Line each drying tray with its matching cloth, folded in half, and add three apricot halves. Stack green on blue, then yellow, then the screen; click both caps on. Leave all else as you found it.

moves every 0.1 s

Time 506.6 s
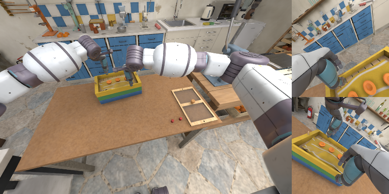C551 R476613377500600500464500593034t521531653i530585655m506585654e601560335 L427611409501600501530500405034t521469653i530415654m506415655e369562288 E488550

R522487497500493500500 L519485482499507501500e494491496
R527490496499491500500 L525489478499509500500e495493496
R531495495499490500500 L531493476499510500500e495497495
R535499495500489500500 L536498473500511500500e497500497
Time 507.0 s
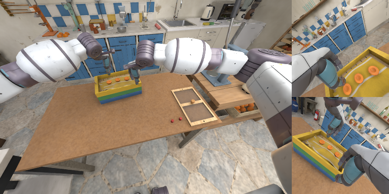C551 R486609376500600500453500588034t521531653i530585655m506585654e612556330 L436607401500600500519500402034t521469653i530415654m506415655e367560286 E488550

R537502494500488500500 L539501471500512500500
R538502494499488500500 L540501470499512499500
R538502494499488500500 L540501470499512499500
R538502494500488500500 L540502470499513499500
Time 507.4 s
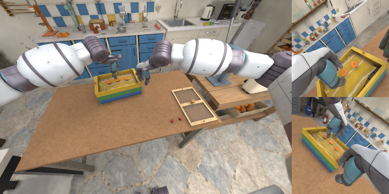C551 R500610373501600500439500579034t521531653i530585655m506585654e628555320 L451607389500600500503500400034t521469653i530415654m506415655e366561285 E488550

R538502495500488500500 L540502470499513500500e502502502
R538503495499488500500 L540501470499513500500e504500504
R538503494499488500500 L541501470500512500500e505501505
R539503494499488500500 L540503469499512499500e507503506
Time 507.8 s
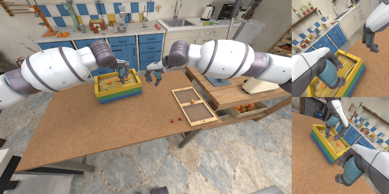C551 R516611371501600500427500568034t521530653i530585655m506585654e641553309 L467607377499600501485501401034t521469653i530415654m506415655e367562286 E488550

R538503494500488500500 L540503469499512499500e507504507
R538502495500488500500 L540501470499513499500e509503508
R538502494499488500500 L540501470500513500500e512504510
R538502495499488500500 L540502471500512500500e512504510
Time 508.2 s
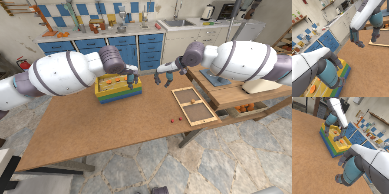C551 R531611368501600501416500554034t521530653i530585655m506585654e651550297 L483608364500600500468500405034t521469653i530415654m506415655e371564289 E488550

R537504494499488500500 L539505471499512500500e513506511
R536506495500488500500 L538508473499511499500e514507511
R535507494500488500500 L537510474499511499500e515508511
R533508494500488500500 L536512475500510500500
